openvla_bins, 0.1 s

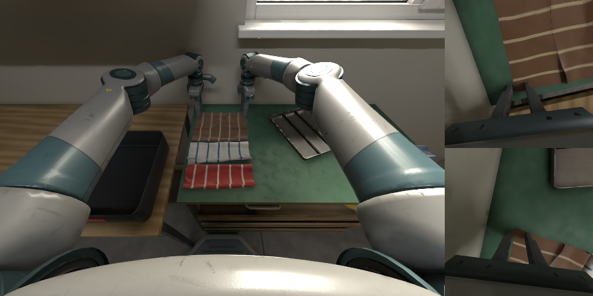R 119 -205 836, 0 62 78, 13 78 -62, 35. L -128 -205 836, -2 63 78, -9 78 -62, 34. Base. Head 0 52. Camera 552, 0 -61 -79

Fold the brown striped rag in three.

128 128 129 128 128 128 69 128 129 128 128 128 128 68 128 128 128 128 128
